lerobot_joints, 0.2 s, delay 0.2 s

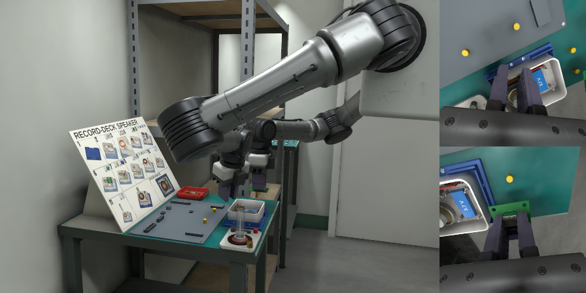R joints 46 20 -74 101 49 -96 53, 421 -26 76, -1 0 -100, 34 -94 0, 15. L joints 56 38 -90 111 45 -68 65, 446 111 76, 25 -16 -95, -26 -96 10, 16. Torso joints 431. Base. Camera -149 964 410, 58 -79 -18, -81 -59 1
{"right_j1.pos": 45.7, "right_j2.pos": 19.6, "right_j3.pos": -74.1, "right_j4.pos": 100.8, "right_j5.pos": 49.5, "right_j6.pos": -95.6, "right_j7.pos": 53.4, "right_grip.pos": 16, "left_j1.pos": 55.9, "left_j2.pos": 38.2, "left_j3.pos": -89.7, "left_j4.pos": 111.4, "left_j5.pos": 44.6, "left_j6.pos": -68.5, "left_j7.pos": 64.8, "left_grip.pos": 17, "t1.pos": 431.3, "forward.pos": 0.0, "left.pos": 0.0, "turn_left.pos": 0.0}

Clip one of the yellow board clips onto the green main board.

{"right_j1.pos": 45.3, "right_j2.pos": 9.5, "right_j3.pos": -76.4, "right_j4.pos": 94.1, "right_j5.pos": 46.5, "right_j6.pos": -96.0, "right_j7.pos": 56.9, "right_grip.pos": 11, "left_j1.pos": 59.5, "left_j2.pos": 48.1, "left_j3.pos": -97.3, "left_j4.pos": 107.2, "left_j5.pos": 44.9, "left_j6.pos": -38.8, "left_j7.pos": 28.0, "left_grip.pos": 17, "t1.pos": 430.7, "forward.pos": 0.0, "left.pos": 0.2, "turn_left.pos": 0.0}
